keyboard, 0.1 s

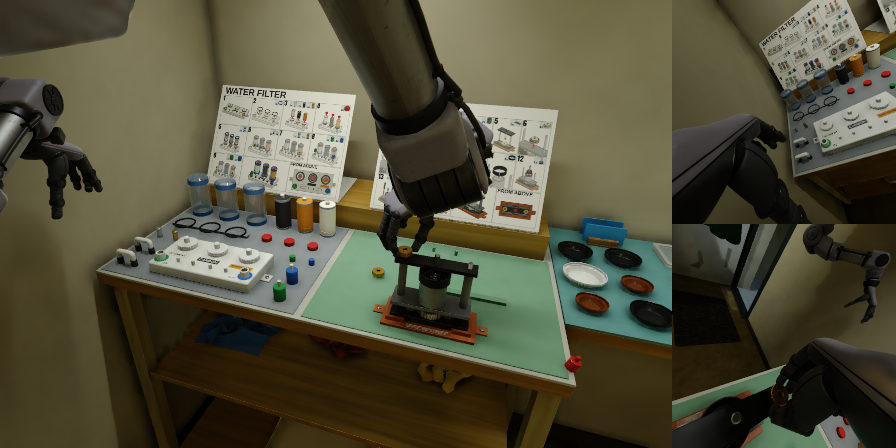R 134 412 689, 0 100 1, -95 0 -30, 24, tips 15 28 124, 22 68 126, 5 66 125, -11 40 66, -27 38 59. L -480 333 725, 0 100 0, -3 0 -100, 96, tips 15 12 123, 26 -105 124, 5 -106 125, -16 -106 122, -40 -102 103. Base. Camera 569, 0 47 88, 100 -1 0

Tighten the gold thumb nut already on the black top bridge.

R> e11 x18 thumb 1 6 -1 index -1 -3 0 middle 0 -3 0 ring 0 0 -2 little 0 -1 -2
